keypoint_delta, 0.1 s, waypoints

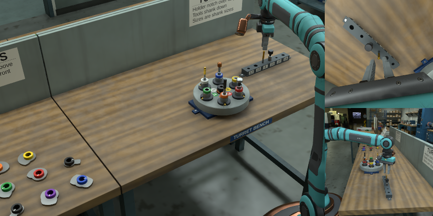R 440 984 1832, 0 100 0, -3 0 -100, 21. Base. Camera 1102, -2 59 81, 100 3 0

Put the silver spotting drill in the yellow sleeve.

R501531500499499500499500500 B500500500
